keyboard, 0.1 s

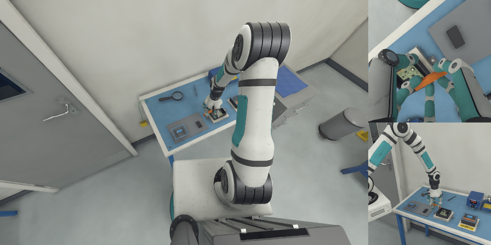R 173 810 539, 0 100 -1, -47 1 88, 44, tips 0 -44 146, 23 -8 147, 14 19 148, -13 19 147, -22 -8 146. Camera 902, 0 87 49, 100 0 0

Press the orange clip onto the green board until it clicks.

> d18 f1 w6 x15
